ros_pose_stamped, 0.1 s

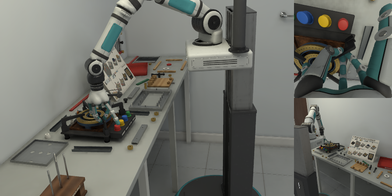R 570 279 107, 0 0 -100, 83 55 0, 5, tips 0 -10 146, 109 -35 132, 6 8 146, -6 8 146, -109 -35 132. Base. Camera 202 1596 735, 11 -92 -37, -99 -8 -8
pose: {position: {x: 0.5704, y: 0.2794, z: 0.1072}, orientation: {x: -0.474, y: -0.881, z: 0.001, w: 0.001}}
gripper: {position: 0.0047}
thumb: {thumb_x: 0.0000, thumb_y: -0.0101, thumb_z: 0.1460}
index: {index_x: 0.1089, index_y: -0.0354, index_z: 0.1322}
middle: {middle_x: 0.0062, middle_y: 0.0085, middle_z: 0.1464}
ring: {ring_x: -0.0062, ring_y: 0.0085, ring_z: 0.1463}
little: {little_x: -0.1089, little_y: -0.0353, little_z: 0.1323}
base: {forward: 0.0000, left: 0.0000, turn_left: 0.000}

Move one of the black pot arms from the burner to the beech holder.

pose: {position: {x: 0.5710, y: 0.2796, z: 0.1115}, orientation: {x: -0.474, y: -0.881, z: 0.001, w: 0.001}}
gripper: {position: 0.0000}
thumb: {thumb_x: 0.0000, thumb_y: 0.0071, thumb_z: 0.1346}
index: {index_x: 0.1029, index_y: -0.0334, index_z: 0.1371}
middle: {middle_x: -0.0043, middle_y: -0.0061, middle_z: 0.1355}
ring: {ring_x: 0.0037, ring_y: -0.0054, ring_z: 0.1355}
little: {little_x: -0.1030, little_y: -0.0334, little_z: 0.1373}
base: {forward: -0.0001, left: 0.0000, turn_left: 0.000}
